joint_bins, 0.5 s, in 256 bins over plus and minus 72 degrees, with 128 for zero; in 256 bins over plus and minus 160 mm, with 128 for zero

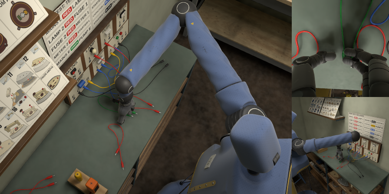R joints 106 45 -124 122 -67 -3 -104, 617 -265 18, 0 -4 -100, -4 -100 4, 19, tips 0 -23 159, 15 19 160, -15 17 165. Torso joints 684. Base. Camera 354 366 1489, 12 -47 -87, -92 -37 7

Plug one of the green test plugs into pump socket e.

127 123 126 126 124 126 131 40 128 128 128 128 128 128 128 126 122 128 128 128 128
